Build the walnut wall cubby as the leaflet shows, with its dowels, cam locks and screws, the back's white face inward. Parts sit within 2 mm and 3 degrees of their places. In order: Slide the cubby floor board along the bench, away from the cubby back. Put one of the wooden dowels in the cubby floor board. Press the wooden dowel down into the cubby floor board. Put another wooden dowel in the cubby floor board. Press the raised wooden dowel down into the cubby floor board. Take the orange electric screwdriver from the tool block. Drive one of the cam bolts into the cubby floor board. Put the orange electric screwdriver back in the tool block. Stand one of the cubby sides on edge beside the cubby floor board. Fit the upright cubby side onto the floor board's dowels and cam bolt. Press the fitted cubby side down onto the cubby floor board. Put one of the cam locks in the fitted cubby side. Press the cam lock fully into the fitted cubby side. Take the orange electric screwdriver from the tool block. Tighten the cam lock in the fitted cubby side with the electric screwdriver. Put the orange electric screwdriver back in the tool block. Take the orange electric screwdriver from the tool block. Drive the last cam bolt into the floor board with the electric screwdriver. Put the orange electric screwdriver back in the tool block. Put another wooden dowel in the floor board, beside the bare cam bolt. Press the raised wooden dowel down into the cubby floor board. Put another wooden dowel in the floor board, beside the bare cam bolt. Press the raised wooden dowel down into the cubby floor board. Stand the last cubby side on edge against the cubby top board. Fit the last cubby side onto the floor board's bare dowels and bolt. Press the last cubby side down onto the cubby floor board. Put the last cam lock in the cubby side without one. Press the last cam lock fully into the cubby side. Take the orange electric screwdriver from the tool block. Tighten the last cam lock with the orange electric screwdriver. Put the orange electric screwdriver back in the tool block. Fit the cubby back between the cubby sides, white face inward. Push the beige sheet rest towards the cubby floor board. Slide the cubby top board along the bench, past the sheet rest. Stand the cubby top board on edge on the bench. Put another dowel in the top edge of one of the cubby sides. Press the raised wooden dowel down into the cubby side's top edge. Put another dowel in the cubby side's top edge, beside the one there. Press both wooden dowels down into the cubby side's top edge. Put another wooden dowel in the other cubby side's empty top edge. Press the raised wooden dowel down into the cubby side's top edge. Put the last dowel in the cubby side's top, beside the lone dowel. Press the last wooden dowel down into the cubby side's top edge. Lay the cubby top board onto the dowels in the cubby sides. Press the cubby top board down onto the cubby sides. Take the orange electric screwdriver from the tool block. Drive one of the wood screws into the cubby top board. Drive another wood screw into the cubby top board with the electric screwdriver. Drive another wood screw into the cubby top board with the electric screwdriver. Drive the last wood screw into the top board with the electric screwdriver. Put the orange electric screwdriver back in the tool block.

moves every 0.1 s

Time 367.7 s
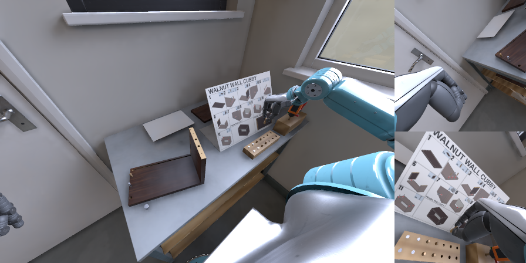C543 R575587365500600501476499597000t515539624i517557625m506544565e622554283 L398589268500600500538500408000t521456580i518454624m506457574e381556179 E463543

R457464496500484500500
R456466494500483500500
R453472490500482501500
R451478486500482501500e490491526
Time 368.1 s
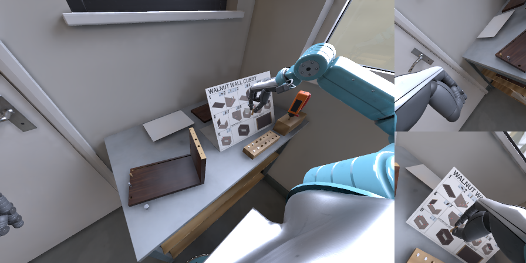C543 R554572362500600501450499586000t515539624i517557625m506544565e619549294 L398589268500600500538500408000t521456580i518454624m506457574e381556179 E463543

R450485481500481501500e488493525
R450491477500480500500
R450496475500480500500
R451500474500481501500
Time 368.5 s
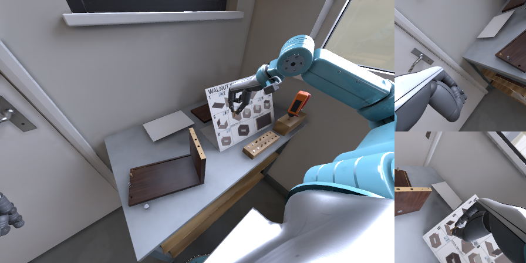C543 R533569352500600502427499569000t515539624i517557625m506544565e614545305 L398589268500600500538500408000t521456580i518454624m506457574e381556179 E463543

R451501473500481501500
R451500473500480501500
R450500473500480501500
R450500473500481501500
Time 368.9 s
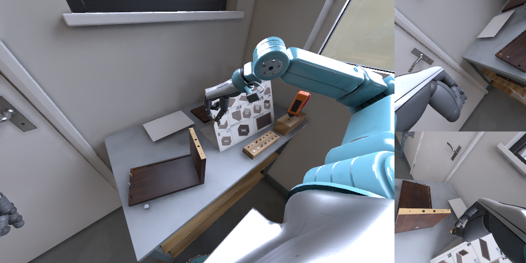C543 R512569340499600502411498545000t515539624i517557625m506544565e606539316 L398589268500600500538500408000t521456580i518454624m506457574e381556179 E463543

R450500473500481501500
R450500473501480501500e464481528 Le500499500
R451500474501480501500
R451499474500481501500
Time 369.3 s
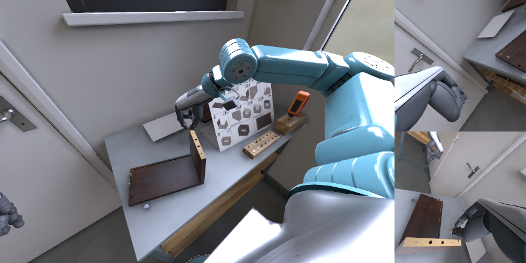C543 R491569329498600502402497518000t515539624i517557625m506544565e590531328 L398589268500600500538500408000t521456580i518454624m506457574e381556179 E463543

R451500473500481501500
R450500473500480501500
R450500473500480501500e447488516
R451500473500481501500e447490512
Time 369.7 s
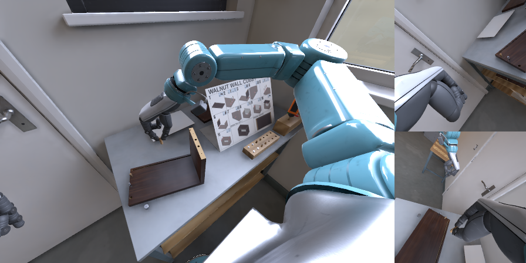C543 R470569317497600501401497489000t515539624i517557625m506544565e568526337 L398589268500600500538500408000t521456580i518454624m506457574e381556179 E463543

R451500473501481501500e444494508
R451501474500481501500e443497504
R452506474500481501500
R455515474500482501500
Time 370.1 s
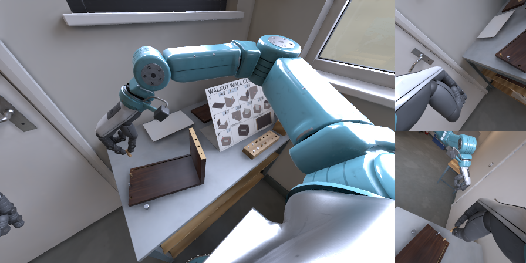C543 R450571306496600501407497462000t515539624i517557625m506544565e544524339 L398589268500600500538500408000t521456580i518454624m506457574e381556179 E463543

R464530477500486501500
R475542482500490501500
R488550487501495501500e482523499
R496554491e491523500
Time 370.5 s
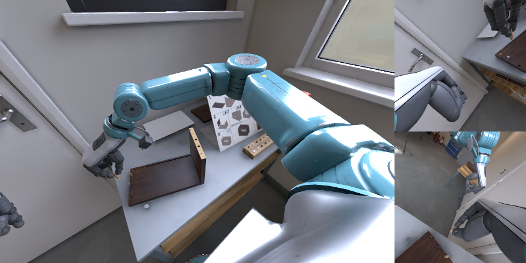C543 R440589298496600501413497451000t515539624i517557625m506544565e529533337 L398589268500600500538500408000t521456580i518454624m506457574e381556179 E463543

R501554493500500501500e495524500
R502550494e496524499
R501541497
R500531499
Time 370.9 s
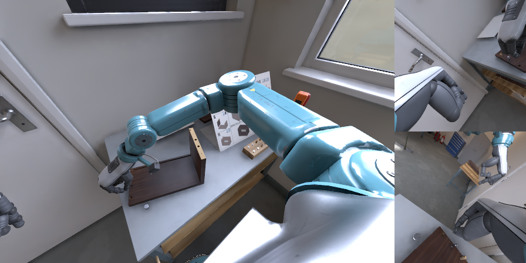C543 R441609296495600500413496451000t516542623i518553624m506544565e527543337 L398589268500600500538500408000t521456580i518454624m506457574e381556179 E463543

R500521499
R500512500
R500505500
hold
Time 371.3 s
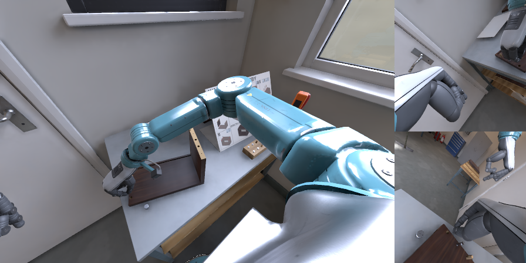C543 R441613296495600500413496451000t516542623i518553624m506544565e527547337 L398589268500600500538500408000t521456580i518454624m506457574e381556179 E463543

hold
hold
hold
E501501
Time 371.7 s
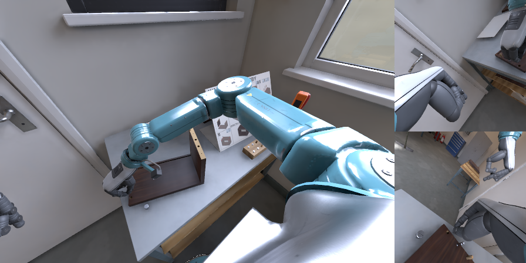C543 R441613296495600500413496451000t516542623i518553624m506544565e527547337 L398589268500600500538500408000t521456580i518454624m506457574e381556179 E463543

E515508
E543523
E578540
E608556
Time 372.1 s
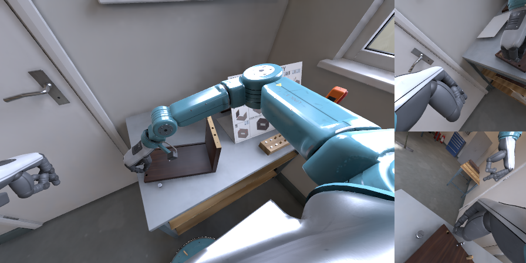C548 R451612305495600501407496464000t516542623i518553624m506544565e542545332 L405587284500600500524500403000t521456580i518454624m506457574e375555198 E471548

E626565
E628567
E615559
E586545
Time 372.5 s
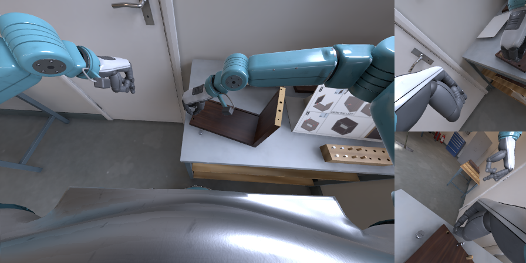C565 R501606325497600504403496522000t516542623i518553624m506544565e592540296 L451582333500600500466500406000t521456580i518454624m506457574e378549278 E505565

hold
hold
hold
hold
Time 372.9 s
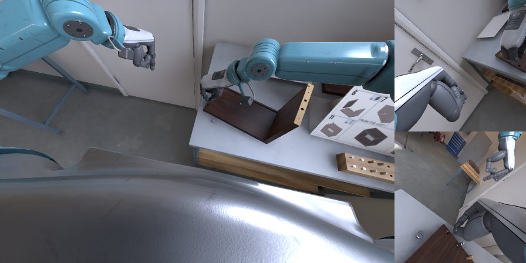C569 R511606325497600504406496534000t516542623i518553624m506544565e598539286 L463581339500600500455500411000t521456580i518454624m506457574e384548293 E512569

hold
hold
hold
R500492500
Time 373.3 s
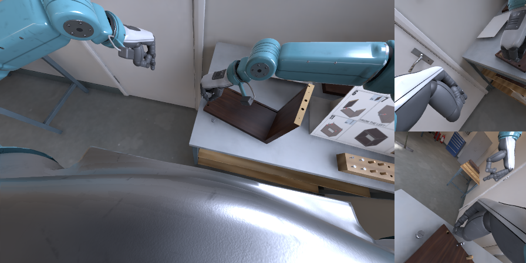C569 R512605325497600504406496534000t516542623i518553624m506544565e598539286 L463581339500600500455500411000t521456580i518454624m506457574e384548293 E512569

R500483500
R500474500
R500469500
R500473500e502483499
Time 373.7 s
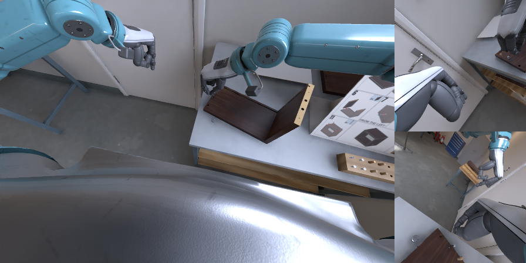C569 R511594325497600504406496534000t516542623i518553624m506544565e599534286 L463581339500600500455500411000t521456580i518454624m506457574e384548293 E512569

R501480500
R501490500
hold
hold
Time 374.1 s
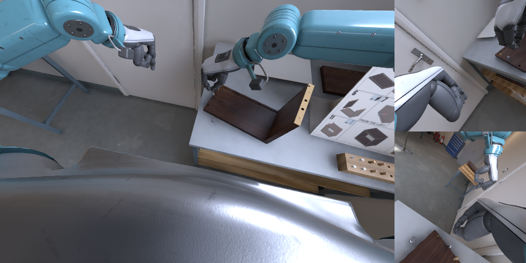C569 R512591325497600504406496534000t516542623i518553624m506544565e600531285 L463581339500600500455500411000t521456580i518454624m506457574e384548293 E512569

hold
R499500500 B494498500
B484494500
B472489500
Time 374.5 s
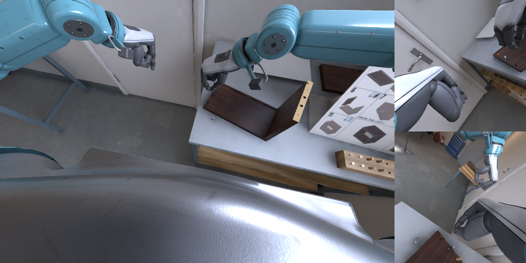C569 R512591325497600504406496534000t516542623i518553624m506544565e600531287 L463582339500600500455500411000t521456580i518454624m506457574e384548294 E512569

B462484500
B453481500
B447479500
B443477500
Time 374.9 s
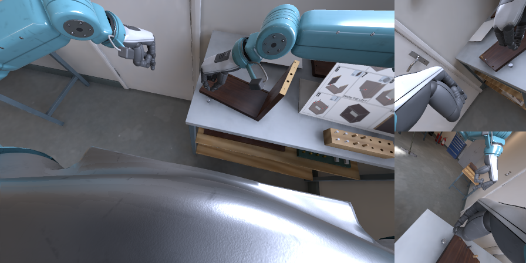C569 R512591325497600504406496534000t516542623i518553624m506544565e599531289 L463581339500600500455500411000t521456580i518454624m506457574e383548297 E512569

B441476499
B441476499
B444478500
B449480500
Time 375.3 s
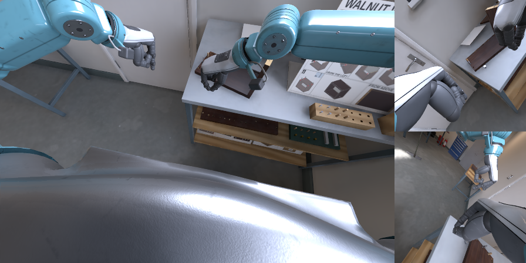C569 R512590325497600504406496534000t516542623i518553624m506544565e599531289 L463581339500600500455500411000t521456580i518454624m506457574e383549297 E512569

B456482500
B465486500
B475490500
B486495500
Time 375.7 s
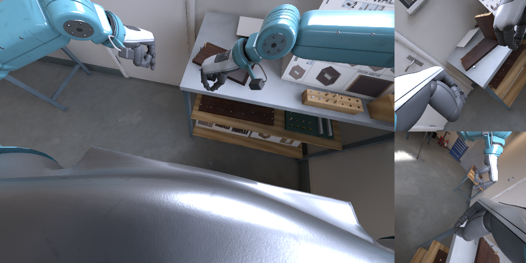C569 R512590325497600504406496534000t516542623i518553624m506544565e600531287 L463581339500600500455500411000t521456580i518454624m506457574e384549295 E512569

hold
hold
hold
hold
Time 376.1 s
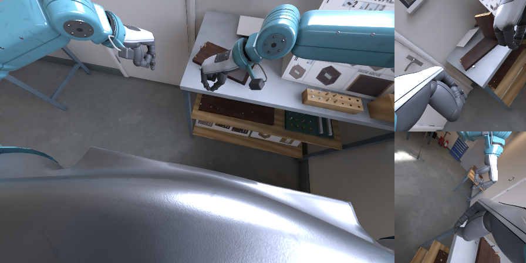C569 R512591325497600504406496534000t516542623i518553624m506544565e600531285 L463581339500600500455500411000t521456580i518454624m506457574e384548293 E512569

hold
hold
hold
R500501500 L500501500
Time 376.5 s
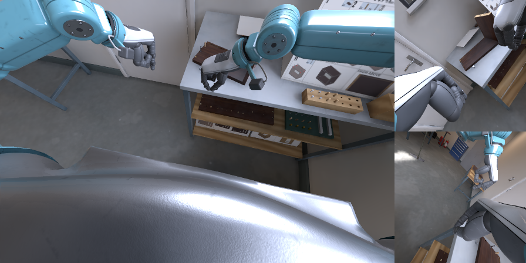C569 R512591325497600504406496534000t516542623i518553624m506544565e600531286 L463581339500600500455500411000t521456580i518454624m506457574e384548293 E512569

R500506500e502516501 L500506500e501509501
R500512500e504531502 L500512501e502519502
R500519501499500500500e504539504 L500519501e502526504
R500523501e504541505 L500522501e501528504
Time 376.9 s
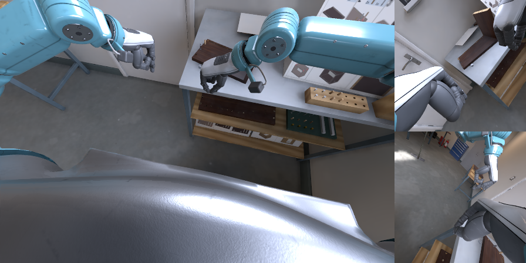C569 R511591323497600503406496534000t516542623i518553624m506544565e600536284 L462582337500600500455500411000t521456580i518454624m506457574e384550292 E512569

R500527501e504544505 L500527500499500500500e501530504
R500527501e503542504 L500528500e501530504
R500525500e503537505 L500525500e500527504
R500524500e503534505 L500523500e500526504
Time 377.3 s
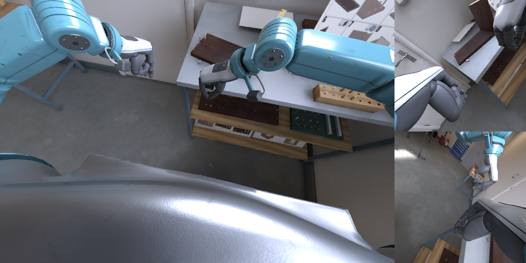C569 R510593318497600503406496534000t516542623i518553624m506544565e601544282 L461583332500600499455499411000t521456580i518454624m506457574e383552288 E512569

R500521500e503531506 L500521501e500524505
R500521500e503531506 L500521500e500524505
R500521500e502532506 L500521500e500524505
R500521500e502531506 L500521500e500524505
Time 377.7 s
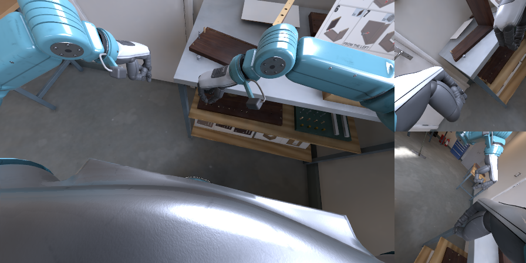C569 R509592314497600503406496534000t516542623i518553624m506544565e601549280 L460583328500600499455499411000t521456580i518454624m506457574e382554286 E512569

R500520500e502530507 L500520500e500523506
R500522500e502532507 L500524501e500524506
R500523500e501534507 L501529502498500501500e501526507
R500522500e501533506 L501531503497500501500e502526507
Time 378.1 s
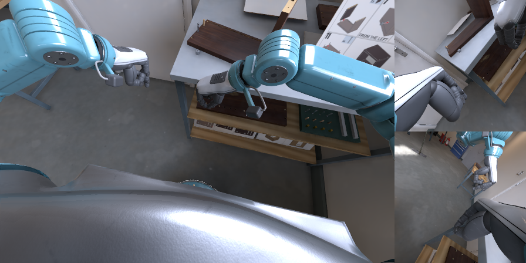C569 R508592308497600503406496534000t516542623i518553624m506544565e600551277 L459584323499600497455497411000t521456580i518454624m506457574e380554282 E512569

R499520499e501531507 L501530504497500501500e502525507
R500519500e500531507 L501530504497500501500e501525507
R500519500e500532507 L501530504497500500500e501524507
R500515500e500531508 L501525503497500500500e501523508
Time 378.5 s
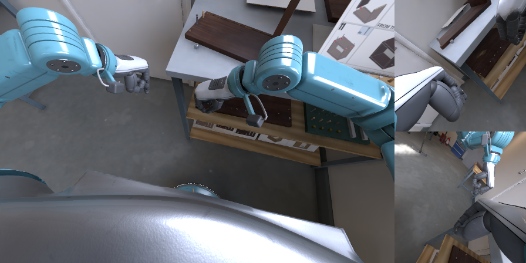C569 R507590303497600503406496534000t516542623i518553624m506544565e599555274 L459587319499600493455493411000t521456580i518454624m506457574e380555280 E512569

R500510499e499525507 L500517502e501518508
R500504499501500500500e498515503 L500507501499500500500
R499500499e498506500
hold
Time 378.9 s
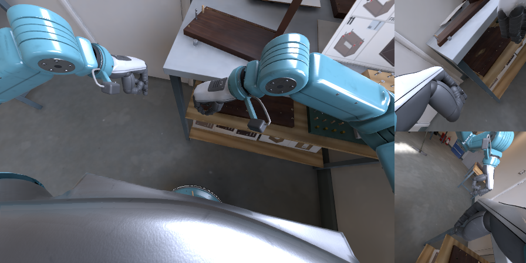C569 R506588301497600504406496534000t516542623i518553624m506544565e598559274 L458586317499600492455492411000t521456580i518454624m506457574e380555280 E512569

hold
hold
hold
Rt500499500i500503501
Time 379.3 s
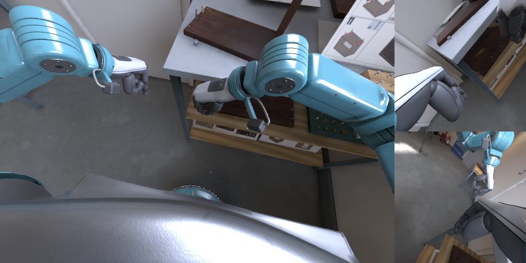C569 R506588301497600504406496534000t516542623i518554624m506544565e598559274 L458586317499600492455492411000t521456580i518454624m506457574e380555280 E512569

Rt499483504i498520504m500500502
Rt500471504i498534503m500499505
Rt500458501i498538500m500501505
Rt501464497i499528497m500500506
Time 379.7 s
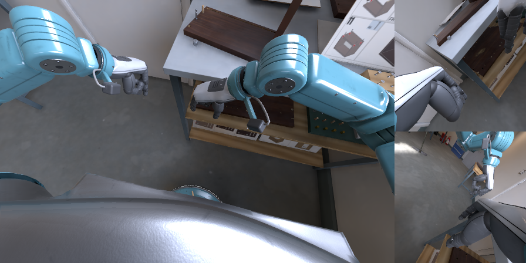C569 R506588301497600504406496534045t515507627i515591627m506544570e598559274 L458586317499600492455492411000t521456580i518454624m506457574e380555280 E512569

Rt500473496i500520496m500500505
hold
hold
hold
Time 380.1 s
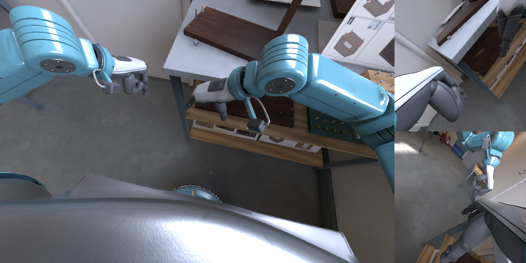C569 R506588301497600504406496534071t515489623i516605624m506544575e598559274 L458586317499600491455492411000t521456580i518454624m506457574e380555280 E512569

Rt500499500e503492502
Re506478504
Re508469505
Re507466505
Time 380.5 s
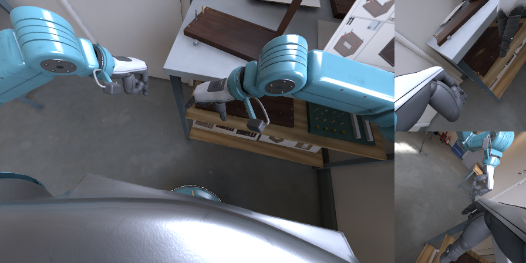C569 R506588301497600504406496534072t515488623i516606624m506544575e600551276 L458587317499600492455492411000t521456580i518454624m506457574e380555280 E512569

Re505466505
Re503466505
Ri500497501e501466504
R500505497499499500500t500506502i500488502e500478503 L499505500500502500500
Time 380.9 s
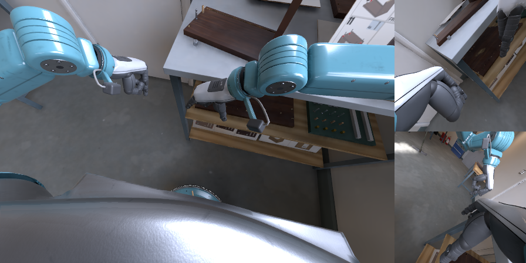C569 R506588301497600504406496534071t515488623i516604624m506544575e602537277 L458587317499600492455492411000t521456580i518454624m506457574e380555280 E512569

R498512491499498500500t500511501i500483499e499496501 L497512500500506500500
R497524483498496500500t500511501i500486496e498512500 L494522501500511500500
R495534476497494500500t500510499i500489488 L492530502501515499500
R495541471497493500500t500509495i501489484 L491536500501517499500
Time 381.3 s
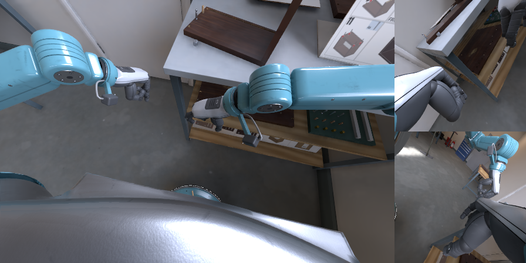C569 R505600293497600501404497528046t516502624i516583617m506544575e601540278 L456597318497600492440492420000t521456580i518454624m506457574e376554274 E512569

R494544470497493500500t500511489i501490488 L491538498501519499500
R494544469496493500500t500512484i501490494 L491539493501519499500
R494544469496493500500t500510487i500491499 L492539489501519498500
R494544470497492500500t501511492i501489500e491528496 L493539485501519498500
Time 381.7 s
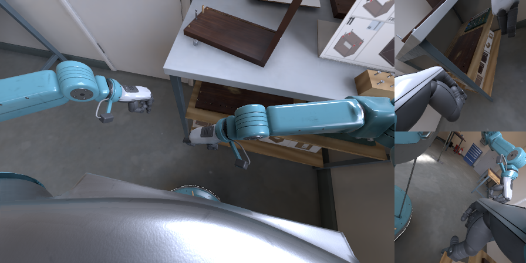C569 R503618279497600495402498518025t516517608i517570608m506544575e599553276 L452613314497600494420494440000t521456580i518454624m506457574e372552268 E512569

R494545470497492499500t501509497i500495500e489527496 L494539481501519499500
R494545469496493499500t501511499i500496500e488528495 L495539478500520499500
R494544469496493500500t501508500i500498500e488529493 L496539476500520499500
R494544469497493500500t500502500i500497499m500500499e487528492 L496539475501519499500
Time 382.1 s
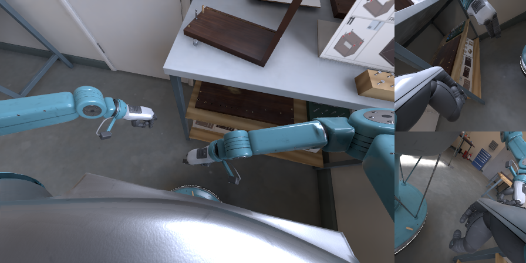C569 R500637266499599490400500507011t517528607i517564608m506544575e594565274 L450630305497600496407496464000t521456580i518454624m506457574e372553265 E512569

R494544469497493500500t500506496i502488494m500500497 L495539475501519499500
R494544470497493500500t500500499i500499500m499500500 L495539474501520499500
R494544470497492500500t501504499i501497499m499500500 L496539473500520499500
R494544469496492500500t501499502i499506503m500500502 L498539469501519499500
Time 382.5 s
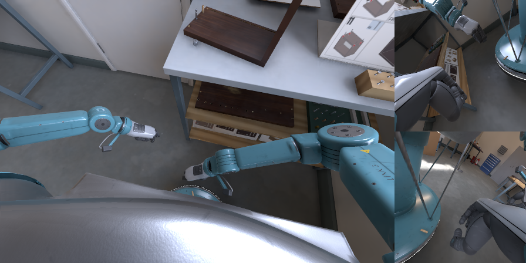C569 R498656253501599485400500495005t518531605i519559606m506543573e587576270 L448646294498600497400498492000t521456580i518454624m506457574e373559264 E512569

R494544469496493500500t500500501 L498539465501519499500
R494543471497493500500 L498538461501519499500
R494541472497493500500 L500536459501519499500
R495534477498494500500 L501534458501518500500
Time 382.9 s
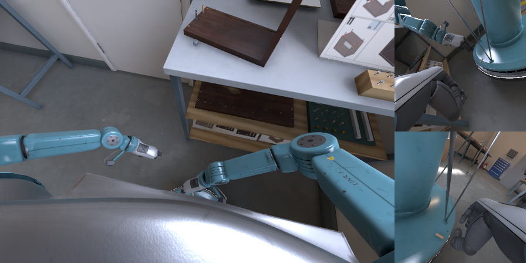C569 R495674240503598480401500485008t518531606i518564608m506543575e576585267 L448662277499600499402499519000t521456580i518454624m506457574e376567262 E512569

R497525483498496500500e484513491 L501532459500516500500
R498514490 L501526466500513500500
R499505496 L501519475500510500500
L500511485500506500500
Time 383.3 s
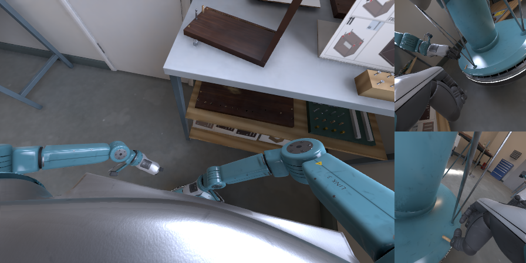C569 R495679237503598479402500483008t517531606i518564608m506543575e572588264 L449672264499600500407500536000t521456580i518454624m506457574e380574259 E512569

L500505494
hold
hold
hold
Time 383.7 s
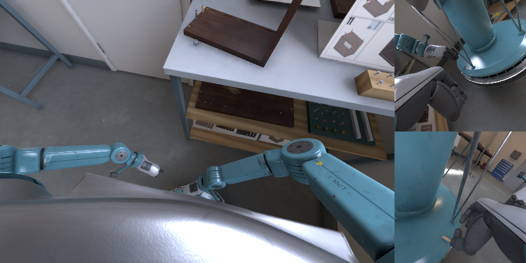C569 R495679237503598479401500483008t517531606i518564608m506543575e572588264 L449673264499600500407500537000t521456580i518454624m506457574e380575258 E512569

hold
hold
L500500501
hold
